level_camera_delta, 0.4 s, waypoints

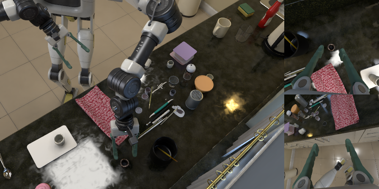R -199 947 749, 62 74 -26, -66 30 -69, 100. L 44 957 296, 8 91 -41, -98 0 -18, 58. Camera 1065, 10 85 51, 99 -12 0

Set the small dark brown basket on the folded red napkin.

R500500500500500500501 L504581481500500500500
